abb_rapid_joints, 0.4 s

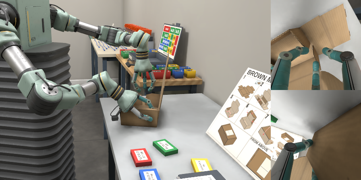R joints 46 26 -73 101 24 -81 10, 609 -75 45, 80 10 -59, -6 99 8, 16, tips 0 -17 147, 13 9 147, -13 9 147. L joints 69 29 -73 89 104 -114 7, 559 159 96, 10 1 -100, -6 100 1, 40, tips 0 27 147, 25 -14 147, -24 -14 147. Torso joints 362. Base. Camera 703 -1127 478, -14 95 -29, 99 15 2
T_ROB_R: MoveAbsJ [46.0,25.6,-73.3,100.8,24.4,-81.4,9.8], vmax, fine, tool0;
T_ROB_R: g_MoveTo 16.0;
T_ROB_R: Set_thumb [0.0,-16.9,146.8];
T_ROB_R: Set_index [12.6,8.5,146.7];
T_ROB_R: Set_middle [-13.4,8.5,146.8];
T_ROB_L: MoveAbsJ [69.1,29.3,-73.4,89.2,103.9,-113.7,7.1], vmax, fine, tool0;
T_ROB_L: g_MoveTo 40.1;
T_ROB_L: Set_thumb [0.0,27.3,146.8];
T_ROB_L: Set_index [24.9,-14.4,146.8];
T_ROB_L: Set_middle [-24.4,-14.0,146.8];
Set_torso [362.3];
Set_base [0.0,0.0,0.0];

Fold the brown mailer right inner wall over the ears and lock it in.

T_ROB_R: MoveAbsJ [45.6,25.4,-73.0,100.6,23.6,-82.0,10.6], vmax, fine, tool0;
T_ROB_R: g_MoveTo 14.6;
T_ROB_R: Set_thumb [0.0,-15.3,146.2];
T_ROB_R: Set_index [12.4,6.8,146.4];
T_ROB_R: Set_middle [-13.2,7.4,146.6];
T_ROB_L: MoveAbsJ [64.5,28.8,-72.7,96.4,80.4,-106.5,8.6], vmax, fine, tool0;
T_ROB_L: g_MoveTo 37.0;
T_ROB_L: Set_thumb [0.0,26.1,146.8];
T_ROB_L: Set_index [23.3,-13.0,146.7];
T_ROB_L: Set_middle [-23.2,-13.0,146.8];
Set_base [-0.1,0.0,0.0];
